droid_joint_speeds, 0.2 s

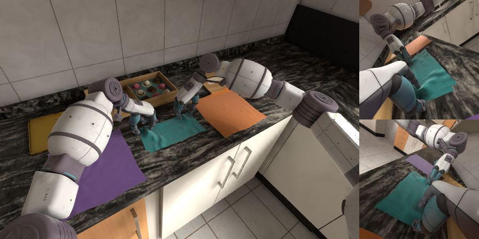R joints 120 31 -77 72 -67 77 124, 849 -66 23, -1 0 -100, -7 100 0, 22, tips 21 29 153, 22 88 154, 9 54 93. L joints 118 40 -75 79 111 -75 -51, 837 142 24, 1 0 -100, -7 100 0, 22, tips 22 -29 153, 23 -87 155, 8 -54 93. Torso joints 308. Base. Camera 266 327 662, 61 -38 -70, -47 -88 7

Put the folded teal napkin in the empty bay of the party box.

[0.03, 0.02, 0.01, 0.03, 0.01, 0.02, 0.04, 0.81, 0.000, 0.000, 0.000, 0.000, 0.000, 0.000, 0.000, 0.000, 0.000, 0.02, 0.00, 0.01, 0.01, 0.00, -0.02, 0.02, 0.81, 0.000, 0.000, 0.000, 0.000, 0.000, 0.000, 0.000, 0.000, 0.000, 0.000, 0.000, 0.000, 0.00]
